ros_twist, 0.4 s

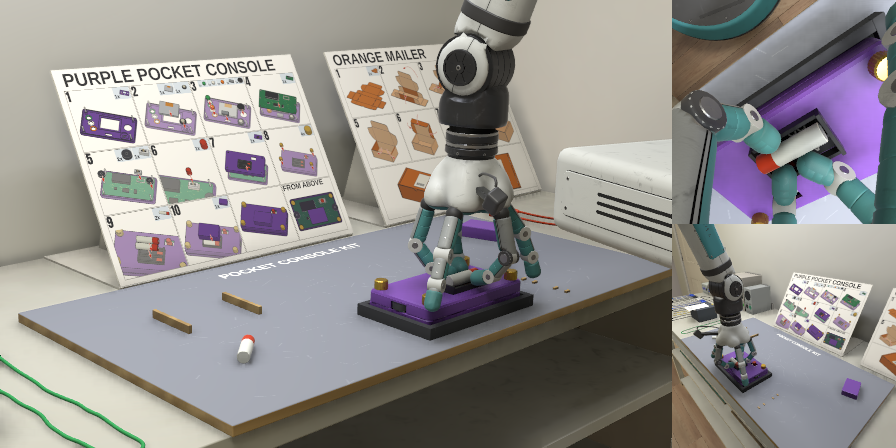R 370 166 53, 0 0 -100, 95 30 0, 19, tips 0 -18 133, 98 -32 141, 10 14 133, -10 14 133, -93 -30 143. Base. Camera -617 859 424, 86 -45 -25, -46 -89 2

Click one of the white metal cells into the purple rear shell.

twist: {linear: {x: -0.003, y: 0.000, z: 0.033}, angular: {x: 0.00, y: 0.00, z: -0.02}}
gripper: {position: 0.018}
thumb: {thumb_x: 0.000, thumb_y: 0.004, thumb_z: 0.000}
index: {index_x: 0.025, index_y: -0.008, index_z: -0.020}
middle: {middle_x: 0.000, middle_y: 0.000, middle_z: 0.000}
ring: {ring_x: 0.000, ring_y: 0.000, ring_z: 0.000}
little: {little_x: -0.033, little_y: -0.011, little_z: -0.025}
cmd_vel: {linear: {x: 0.000, y: 0.000}, angular: {z: 0.000}}
